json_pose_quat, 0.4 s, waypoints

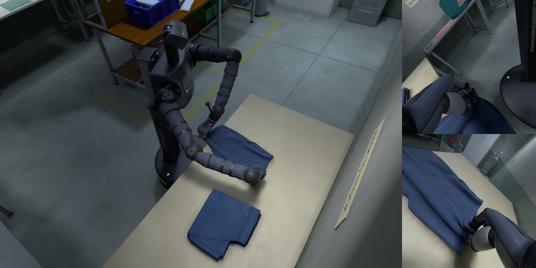R 609 -392 841, 1 2 -100, 25 97 3, 0, tips 16 46 121, 18 60 126, 4 57 124, -12 52 122, -28 55 109. L 252 -159 825, 0 0 -100, 70 71 0, 0, tips 20 -47 122, 31 -56 126, 4 -49 124, -13 -47 122, -27 -49 109. Base. Camera 622 -1170 2147, -23 59 -77, 96 28 -7
{"right": {"position": [0.609, -0.392, 0.841], "rotation": [0.004, 0.126, 0.992, 0.013], "gripper": 0.000, "thumb": [0.016, 0.046, 0.121], "index": [0.018, 0.060, 0.126], "middle": [0.004, 0.057, 0.124], "ring": [-0.012, 0.052, 0.122], "little": [-0.028, 0.055, 0.109]}, "left": {"position": [0.252, -0.159, 0.825], "rotation": [0.000, -0.378, -0.926, -0.001], "gripper": 0.000, "thumb": [0.020, -0.047, 0.122], "index": [0.031, -0.056, 0.126], "middle": [0.004, -0.049, 0.124], "ring": [-0.013, -0.047, 0.122], "little": [-0.027, -0.049, 0.109]}, "base": [0.000, 0.000, 0.000]}

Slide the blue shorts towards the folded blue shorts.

{"right": {"position": [0.605, -0.392, 0.841], "rotation": [0.010, 0.126, 0.989, 0.080], "thumb": [0.018, 0.063, 0.112], "index": [0.020, 0.042, 0.119], "middle": [0.004, 0.051, 0.122], "ring": [-0.012, 0.053, 0.122]}, "left": {"position": [0.251, -0.159, 0.825], "thumb": [0.019, -0.070, 0.109], "index": [0.020, -0.036, 0.118], "middle": [0.005, -0.044, 0.121]}}
